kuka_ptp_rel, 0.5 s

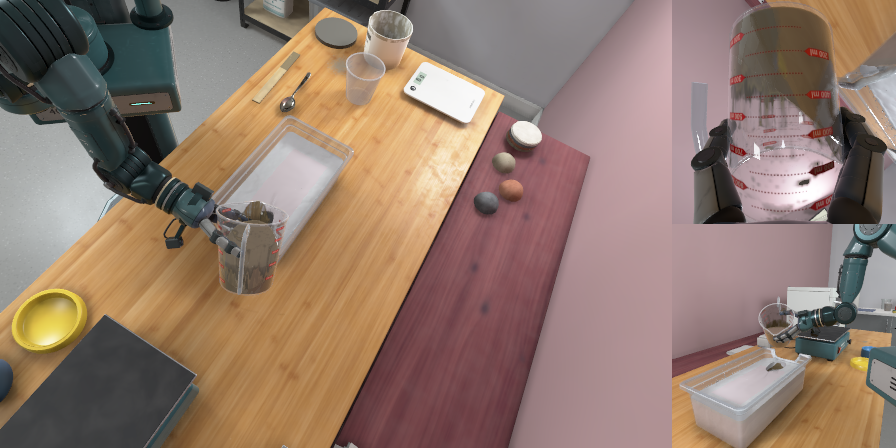R joints 22 -61 42 133 -13 -70 -134, 513 266 1041, 61 75 -27, -67 29 -68, 101, tips 0 -57 123, 10 57 122, -10 60 123. Torso joints 756. Camera 821 257 1674, -42 24 -87, 26 96 14

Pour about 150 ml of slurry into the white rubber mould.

PTP_REL {A1 0.10, A2 -0.16, A3 -0.32, A4 0.47, A5 0.07, A6 -0.15, A7 -0.04}
GRIP(86.8)
